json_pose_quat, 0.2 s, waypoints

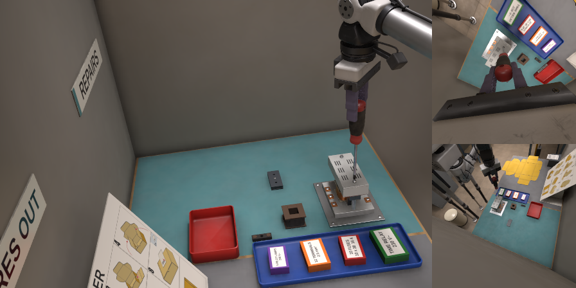R 567 -26 287, 0 -1 -100, 67 74 0, 31. Base. Camera 846 821 785, 2 -85 -53, -99 6 -13
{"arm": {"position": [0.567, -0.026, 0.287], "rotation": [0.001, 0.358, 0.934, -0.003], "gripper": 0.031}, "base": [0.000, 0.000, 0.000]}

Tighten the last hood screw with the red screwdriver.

{"arm": {"position": [0.566, -0.026, 0.287], "rotation": [0.002, 0.092, 0.996, -0.002], "gripper": 0.022}}
